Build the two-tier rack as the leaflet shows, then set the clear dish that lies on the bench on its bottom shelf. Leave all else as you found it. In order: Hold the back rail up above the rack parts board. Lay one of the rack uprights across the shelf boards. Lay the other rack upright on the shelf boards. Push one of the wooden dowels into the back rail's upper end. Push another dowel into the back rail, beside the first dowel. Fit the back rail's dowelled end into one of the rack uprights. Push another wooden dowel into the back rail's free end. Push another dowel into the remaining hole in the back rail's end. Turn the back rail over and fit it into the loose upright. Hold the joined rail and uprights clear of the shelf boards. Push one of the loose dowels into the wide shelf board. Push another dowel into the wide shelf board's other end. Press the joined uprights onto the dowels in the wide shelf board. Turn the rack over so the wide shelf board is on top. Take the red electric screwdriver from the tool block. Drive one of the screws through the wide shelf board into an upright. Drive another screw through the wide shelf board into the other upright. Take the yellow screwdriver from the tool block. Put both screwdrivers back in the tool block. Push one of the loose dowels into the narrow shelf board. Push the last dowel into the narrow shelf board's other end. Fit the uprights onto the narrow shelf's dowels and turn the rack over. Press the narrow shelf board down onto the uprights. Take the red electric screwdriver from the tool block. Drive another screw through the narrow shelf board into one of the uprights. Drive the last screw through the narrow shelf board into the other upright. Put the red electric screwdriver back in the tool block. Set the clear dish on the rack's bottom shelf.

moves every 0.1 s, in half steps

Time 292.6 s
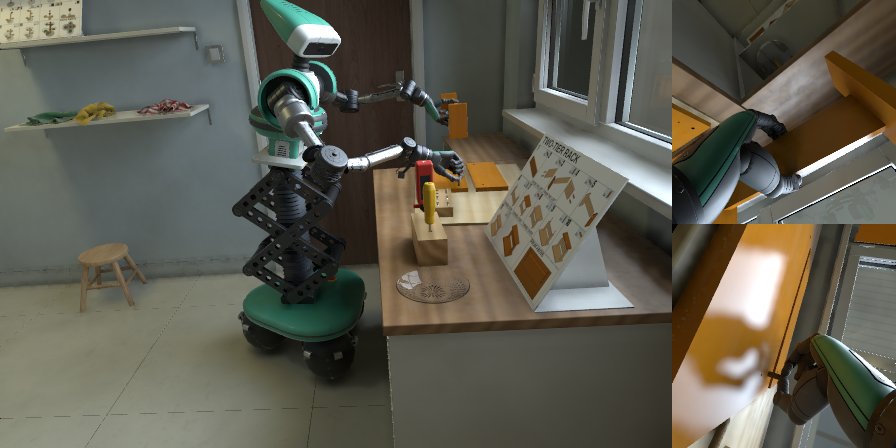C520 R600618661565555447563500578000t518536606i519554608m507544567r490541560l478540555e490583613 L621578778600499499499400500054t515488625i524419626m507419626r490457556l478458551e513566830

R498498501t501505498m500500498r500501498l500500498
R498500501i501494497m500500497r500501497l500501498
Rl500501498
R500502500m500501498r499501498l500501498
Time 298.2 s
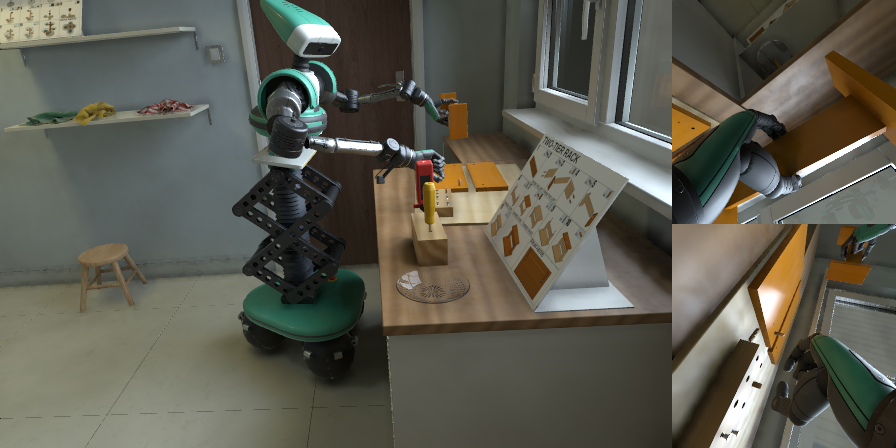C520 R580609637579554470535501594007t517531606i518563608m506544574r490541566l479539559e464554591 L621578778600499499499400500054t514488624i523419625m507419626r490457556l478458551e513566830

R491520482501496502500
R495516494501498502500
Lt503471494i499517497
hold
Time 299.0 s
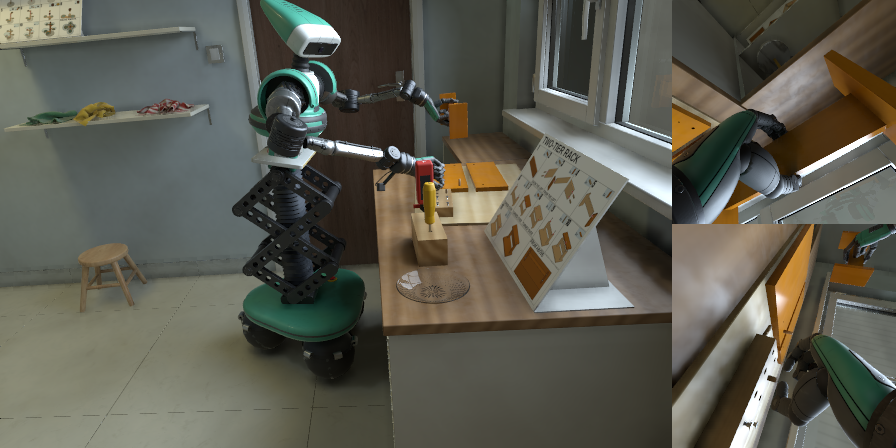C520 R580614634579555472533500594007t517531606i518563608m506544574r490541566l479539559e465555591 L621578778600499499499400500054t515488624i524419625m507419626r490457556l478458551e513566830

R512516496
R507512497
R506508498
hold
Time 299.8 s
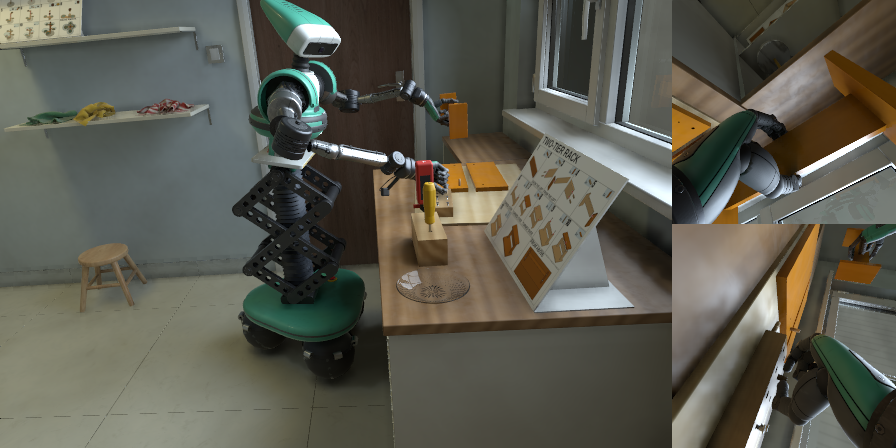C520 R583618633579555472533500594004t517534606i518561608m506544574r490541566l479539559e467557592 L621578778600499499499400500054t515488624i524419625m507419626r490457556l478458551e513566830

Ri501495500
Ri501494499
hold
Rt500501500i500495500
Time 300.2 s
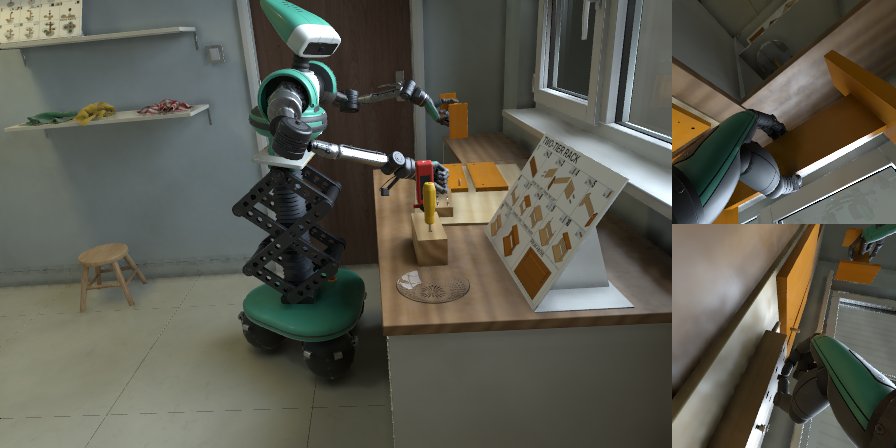C520 R583618633579555472533500594000t517536606i519555608m506544574r490541566l479539559e467557592 L621578778600499499499400500054t515488624i524419625m507419626r490457556l478458551e513566830

Rt500502500i500498500
Rt500500499i500499499m500500499
Rt501502498i501497497m500500497r500500498l500501498
Rt501503498i501496497r500500497l501500497
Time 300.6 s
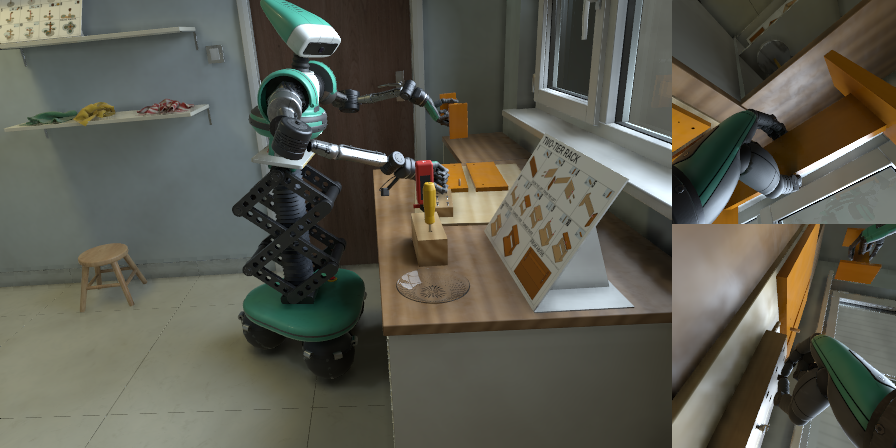C520 R583618633579555472533500594000t517536606i519554608m506544572r490541564l478539558e467557592 L621578778600499499499400500054t515488624i524419625m507419626r490457556l478458551e513566830

Rt501504498i501495498m500500497r500500497l501501497
Rm500500497r500500497l501501498
Rm500500497r500500497l501500498
Rm500500497l500500498
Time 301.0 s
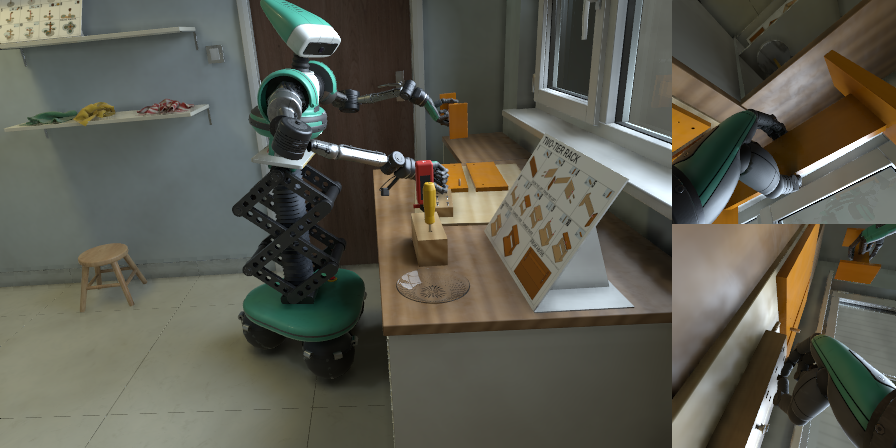C520 R583618633579555472533500594000t518536606i519554608m506544569r490541561l479540555e467557592 L621578778600499499499400500054t515488624i524419625m507419626r490457556l478458551e513566830

Rm500500497r500500497l500500498
R500498500
R500496500m500500497r500501497l500501498
R498494501
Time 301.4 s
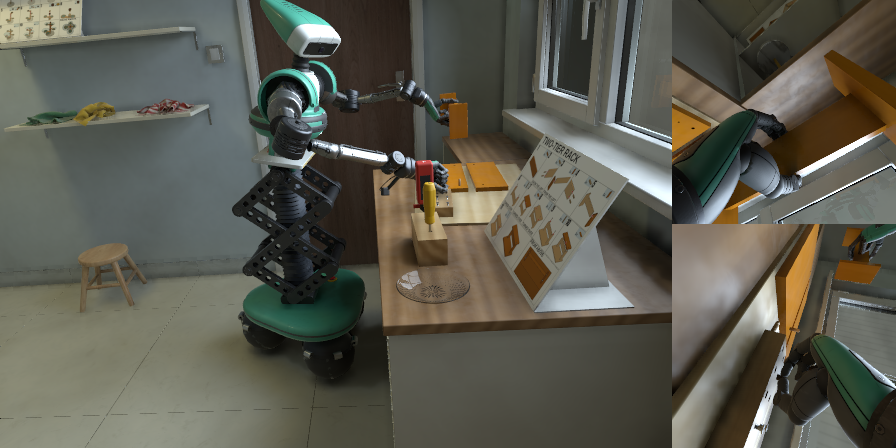C520 R583617633579555472533500594000t518536606i519554608m506544565r490541558l479541552e467556592 L621578778600499499499400500054t515488624i524419625m507419626r490457556l478458551e513566830

R497490500
R499488498i501495497m500501498r500501499l500501499
R500486500500498497500
R500484500
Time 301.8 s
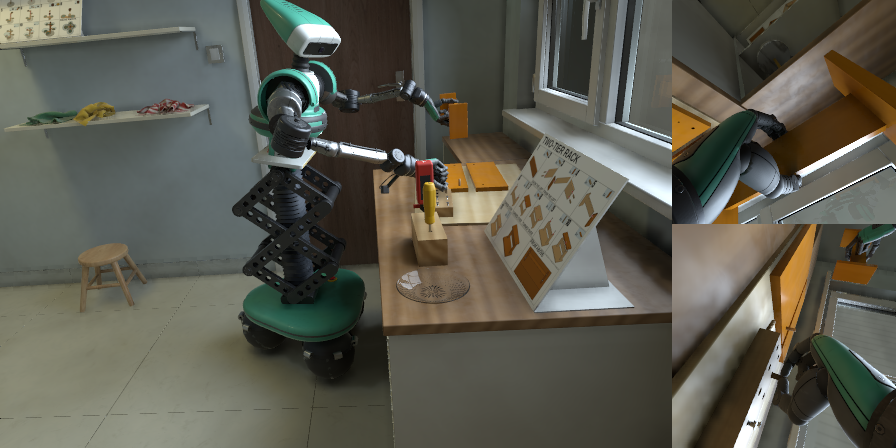C520 R583615633580554473533500595000t518536606i519554608m506545563r490542556l478542551e467555592 L621578778600499499499400500054t515488624i524419625m507419626r490457556l478458551e513566830

R498484501500500500500
R498486501
R499488498
R499490498
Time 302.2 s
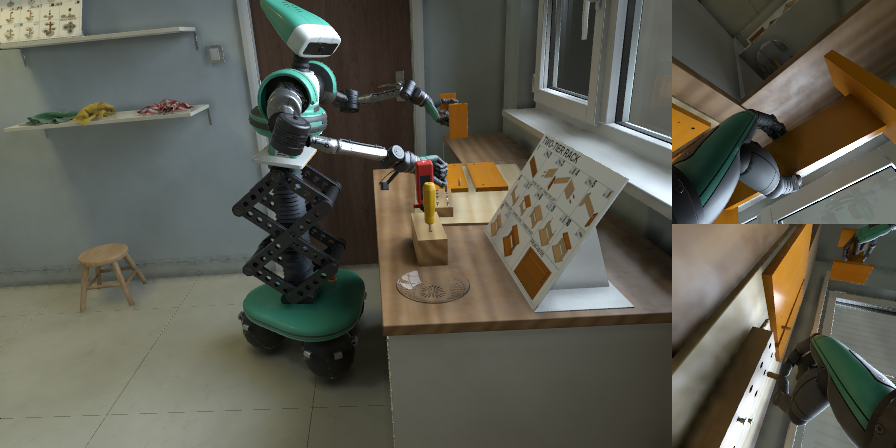C520 R583612633579554472533500594000t518536606i519554608m506545563r490542556l478542551e466553591 L621578778600499499499400500054t515488624i524419625m507419626r490457556l478458551e513566830

hold
hold
hold
R501496517
R504494537
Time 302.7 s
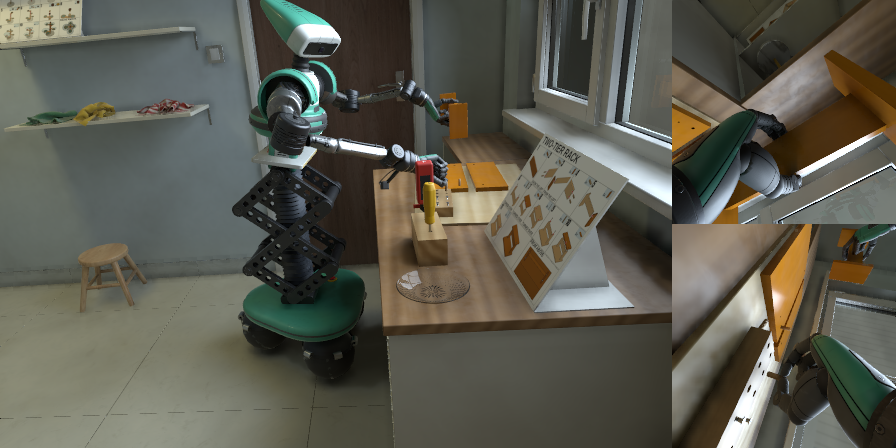C520 R583612634579554472533500594000t518536606i519554608m506545563r490542556l478542551e467554591 L621578777600499499499400500054t515488624i524419625m507419626r490457556l478458551e513566830

R507496556
R510498567
R512500575
R514502578e540540521
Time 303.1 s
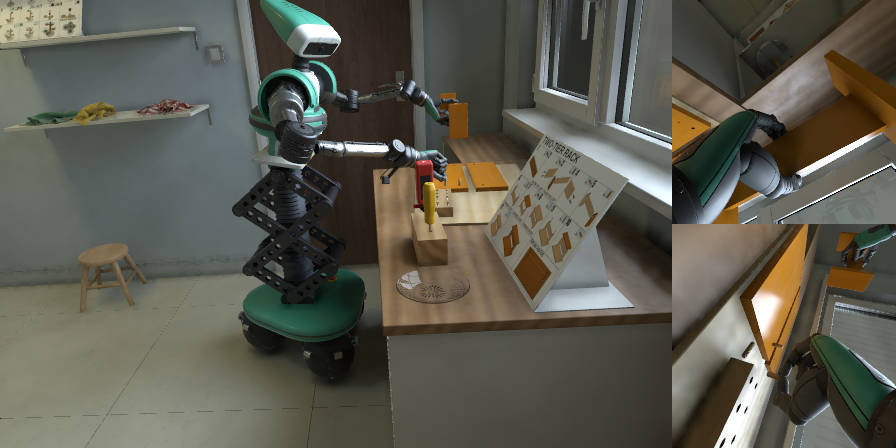C520 R585612648579554472533500594000t518536606i519554608m506545563r490542556l478542551e472561594 L621578778600500499499400500054t515488624i524419625m507419626r490457556l478458551e513566830

R517502581
R517504581
R517506581
R518504580
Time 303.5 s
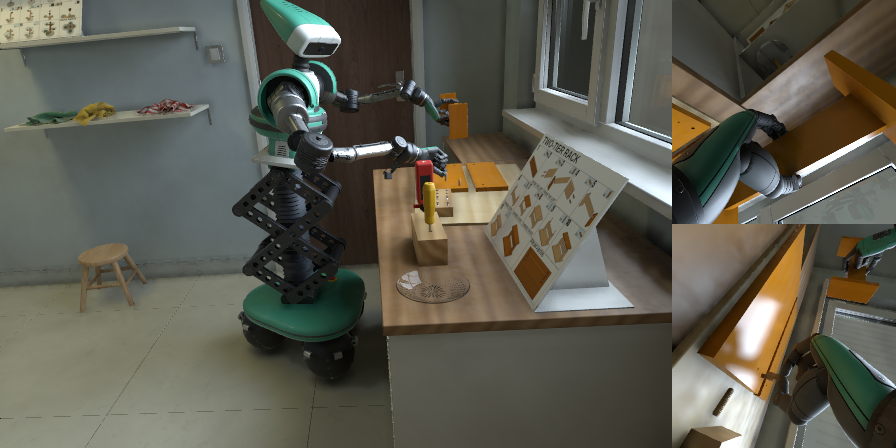C520 R589613665579554472533500594000t518536606i519554608m506545563r490542556l478542551e481571601 L621578778600500499500400500054t515488624i524419625m507419626r490457556l478458551e513566830

R520502579
R520502579
R518502580
R518504580
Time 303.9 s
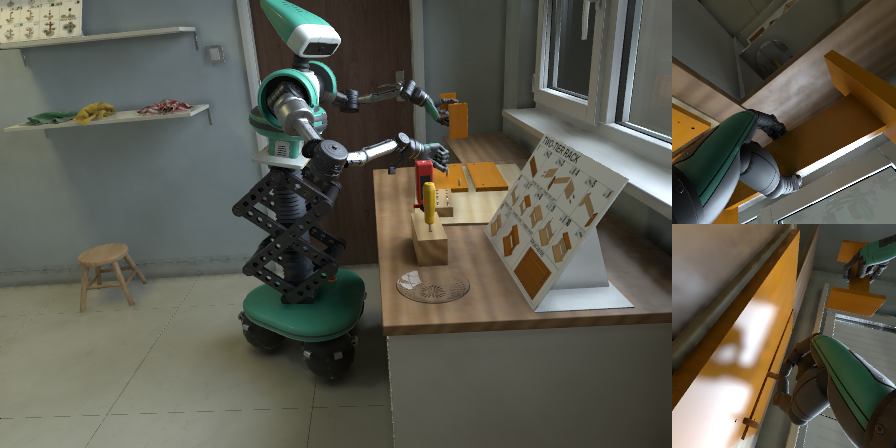C520 R594614682579554472533500594000t518536606i519554608m506545563r490542556l478542551e491579611 L621578778600500499500400500054t515488624i524419625m507419626r490457556l478458551e513566830

R520504579500500500500
R523502579
R524500578
R526500577
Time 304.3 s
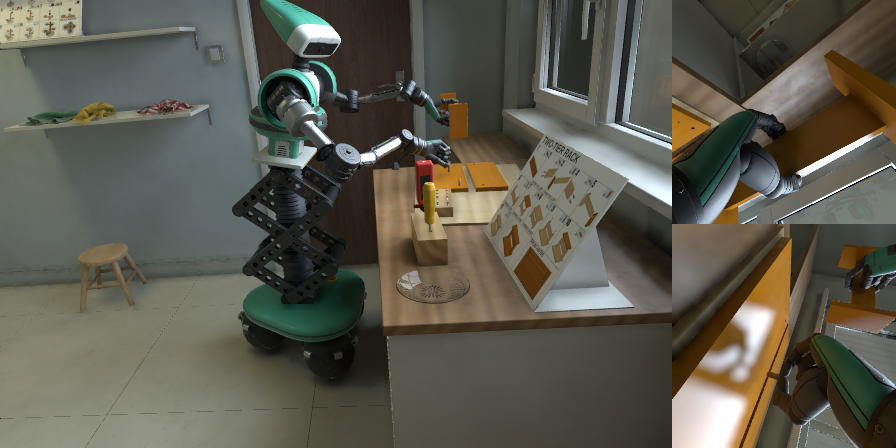C520 R599614699579554472533501594000t518536606i519554608m506545563r490542556l478542551e501585624 L621578778600500499500400500054t515488624i524419625m507419626r490457556l478458551e513566830

R526500577
R526498577e540502565
R525498572
R524500565 Lt504471495
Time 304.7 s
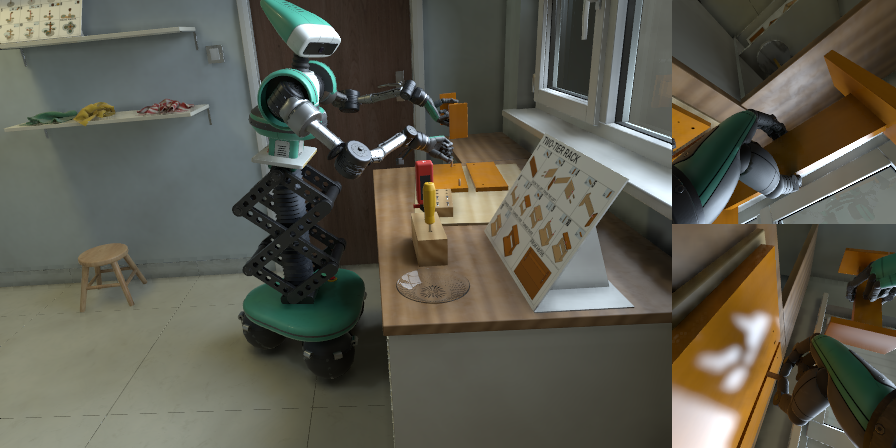C520 R605614715579554472533501594000t518536606i519554608m506545563r490542556l478542551e509586638 L621578778600499499499400500054t515488624i524419625m507419626r490457556l478458551e513566830

R521500558
R517498550
R513498541
R509500531 Lt501471494
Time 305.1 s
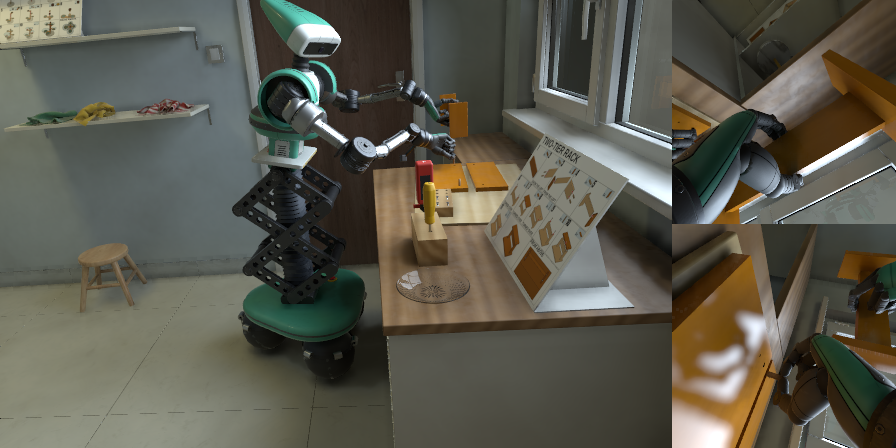C520 R609615726579554472533501594000t518536606i519554608m506545563r490542556l478542551e513586649 L621578778600500499500400500054t517488625i524419625m507419626r490457556l478458551e513566830

R505500516
Rt500504499i501495496r499501499
hold
hold
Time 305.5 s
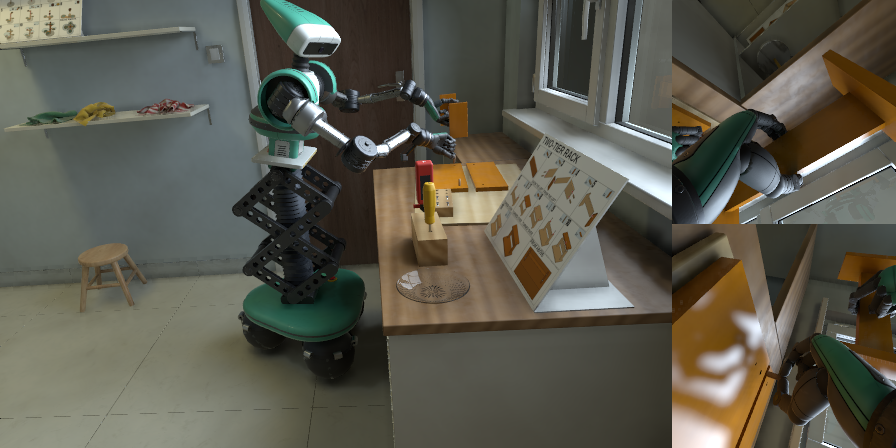C520 R610615728579554472533501594000t518536607i520553608m506545563r490543556l478542551e514586651 L621578778600499499499400500054t516488624i524419625m507419626r490457556l478458551e513566830

R499504498
R499508498501500502500
R499508498
R499506498 Lt500471494
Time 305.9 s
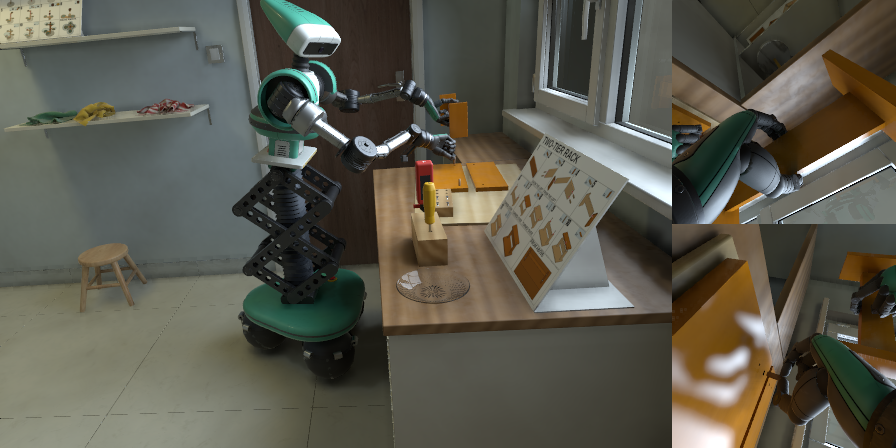C520 R610616728579555472533500594000t518535607i520553607m506545563r489543556l478542551e514586651 L621578778600499499499400500054t516488624i524419625m507419626r490457556l478458551e513566830

R497506500
R497504500
R500502500
R500502500
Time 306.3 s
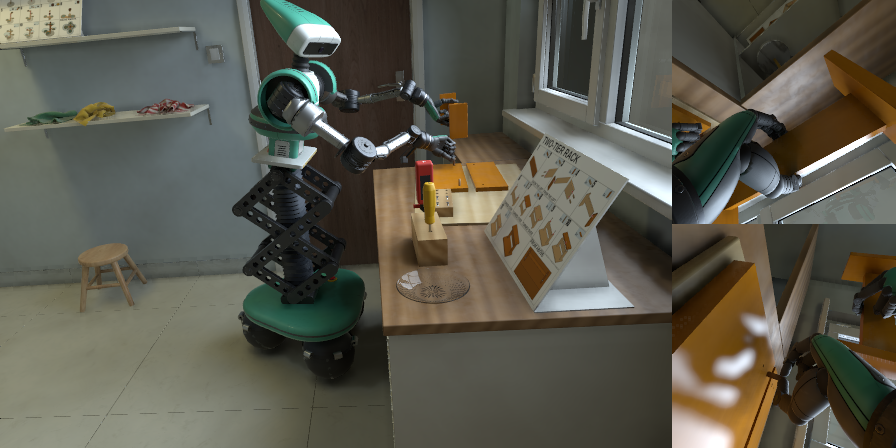C520 R610617728579555472533500594000t518535607i520553607m506545563r489543556l478542551e514586651 L621578778600499499499400500054t515488624i524419625m507419626r490457556l478458551e513566830

hold
R499502498
R499502498
hold
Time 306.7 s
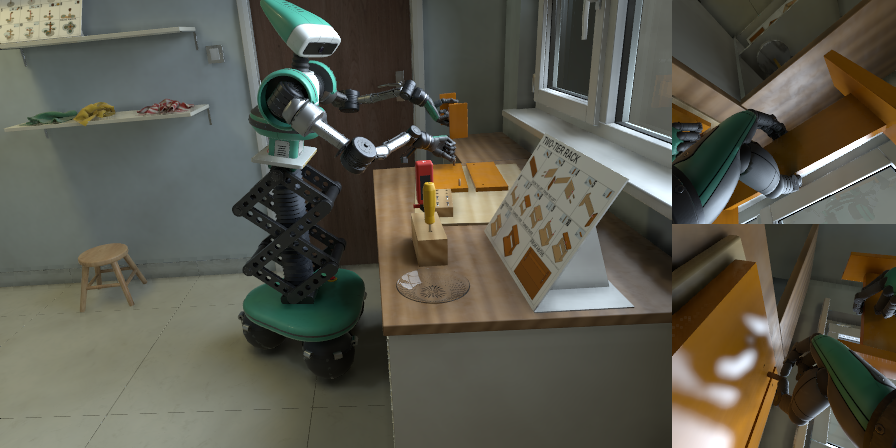C520 R610617728579555472533500594000t517535607i520553607m506545563r489543556l478542551e513587652 L621578778600499499499400500054t515488624i524419625m507419626r490457556l478458551e513566830

hold
R500500500499500498500
hold
R499498498
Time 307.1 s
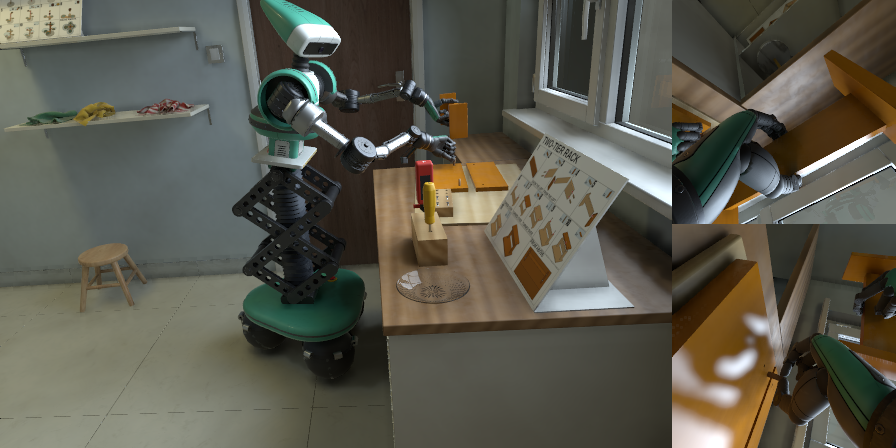C520 R610617728579554472533500594000t517535607i520553607m506545563r489543556l478542551e513587652 L621578778600499499499400500054t515488624i524419625m507419626r490457556l478458551e513566830

R500498497
hold
R502500499
R500502500
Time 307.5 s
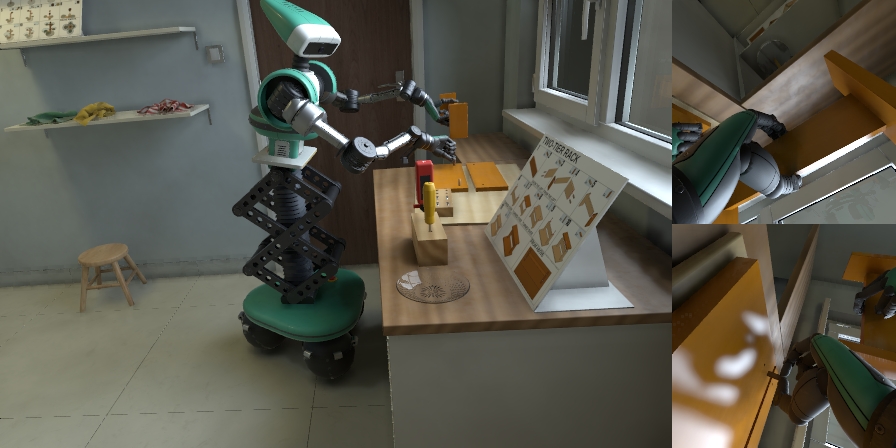C520 R611617728579554472533500594000t517535607i520553607m506545563r489543556l478542551e514587652 L621578778600499499499400500054t515488624i524419625m507419626r490457556l478458551e513566830

hold
R497502500i500496498
R497502500
Rt502505497
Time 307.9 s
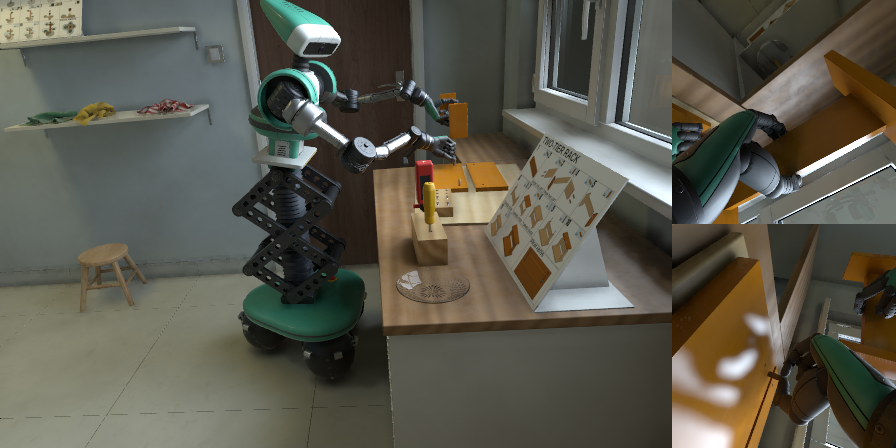C520 R611618728579554472533500594000t517536607i520553608m506545563r489543556l478542551e513587652 L621578778600499499499400500054t515488624i524419625m507419626r490457556l478458551e513566830

hold
R500502500
hold
hold
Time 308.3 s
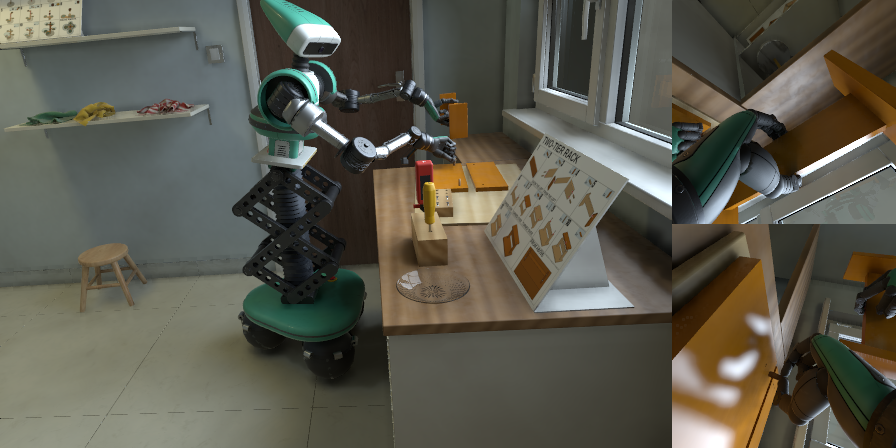C520 R611618727579554472533500594000t517536606i519554608m506545563r489543556l478542551e513587652 L621578778600499499499400500054t515488624i524419625m507419626r490457556l478458551e513566830

hold
Rt502508497i501493496m500500501r500500501
R498500501t502512494i502490493
Ri502489493
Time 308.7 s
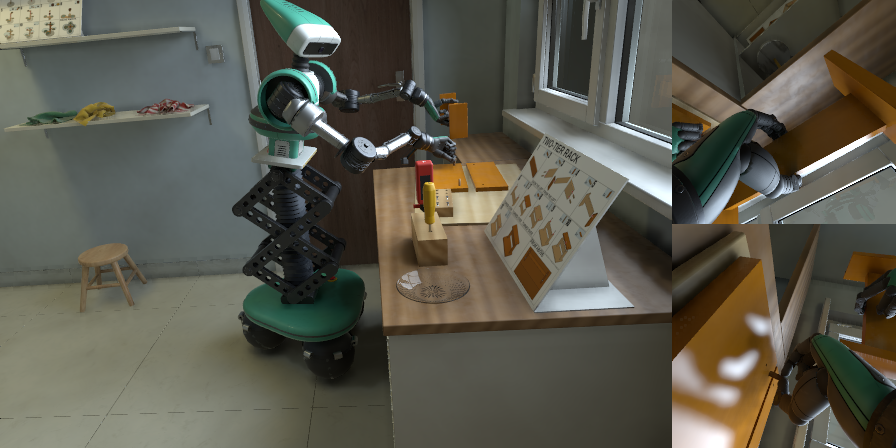C520 R611618728579554472533501594000t517536607i519554608m506545564r490543557l478542551e513587652 L621578778600499499499400500054t515488624i524419625m507419626r490457556l478458551e513566830

Rt502513493m500500499r500500499
R498502501
R498504501
R497506500
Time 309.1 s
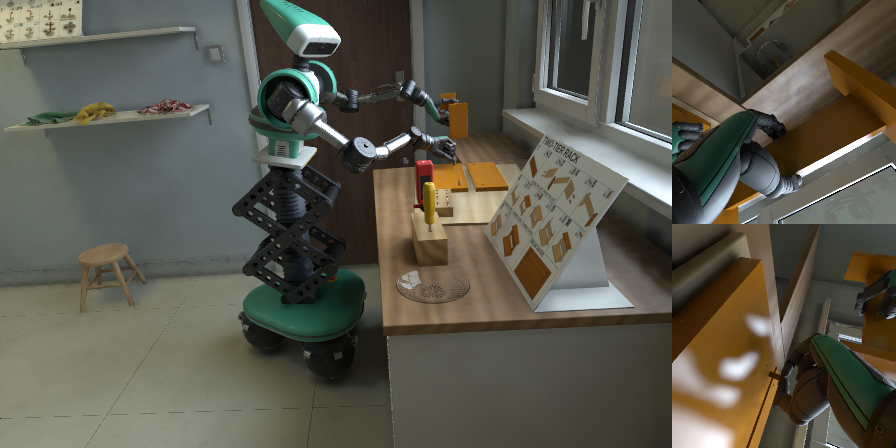C520 R611618728579554472533500594000t517536607i519554608m506545563r490543556l478542551e513587652 L621578778600499499499400500054t515488624i524419625m507419626r490457556l478458551e513566830

R497508500498500501500
R497510500
R498510501
R498510501500500500500
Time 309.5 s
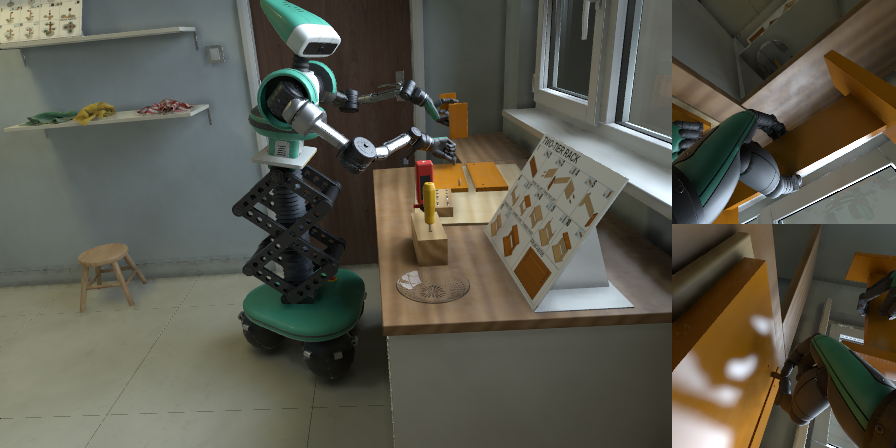C520 R611619728579554472533501594000t516537606i519554608m506545563r490543556l478542551e513587652 L621578778600499499499400500054t515488624i524419625m507419626r490457556l478458551e513566830

hold
Rt504511495i503488492
R497506500
hold
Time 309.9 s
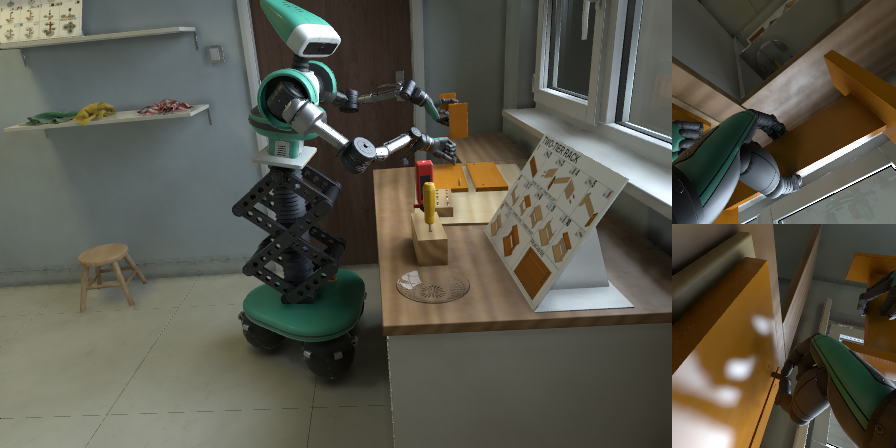C520 R611619728579554472533501594000t516537606i519554608m506545563r490543556l478542551e513587652 L621578777600499499499400500054t515488624i524419625m507419626r490457556l478458551e513566830

hold
hold
R496506501
R496504501
R497502500
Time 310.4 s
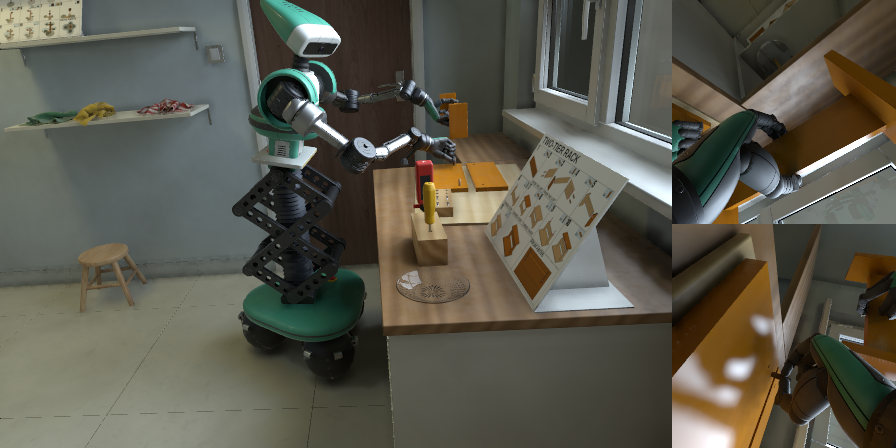C520 R610619728579554472533501594000t516537606i519554608m506545563r490543556l478542551e513587652 L621578778600499499499400500054t515488624i524419625m507419626r490457556l478458551e513566830

R498498501
R498494501
R498492501
R500490500
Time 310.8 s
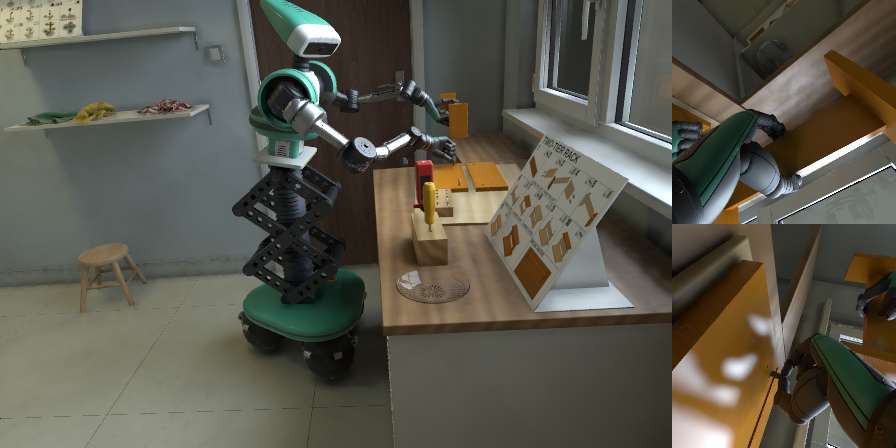C520 R610618728579554472533501594000t517537606i519554608m506545563r490543556l478542551e513587652 L621578778600500499499400500054t515488624i524419625m507419626r490457556l478458551e513566830

hold
R497496500
R497498500
hold
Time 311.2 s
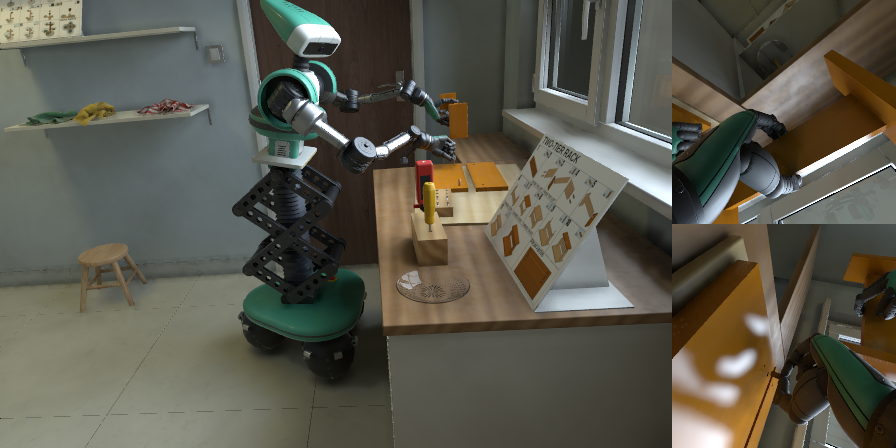C520 R610617728579554472533501594000t517537606i519554608m506545563r490543556l478542551e513587652 L621578778600499499499400500054t515488624i524419625m507419626r490457556l478458551e513566830

R500498500502500499500
R502498499499500493500
R502498499497500490500
R502500499497500487500
